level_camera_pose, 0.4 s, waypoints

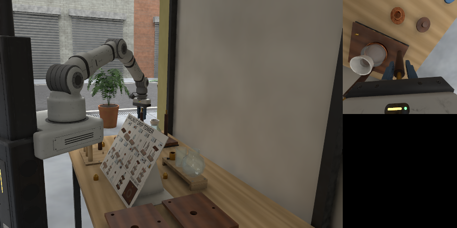R -176 425 1759, 0 100 0, -85 1 53, 31. Base. Camera 1293, 1 22 98, 100 -3 0
R456606690500600500415501553031 B500500500

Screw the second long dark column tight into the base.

R456606690500600500415501553017
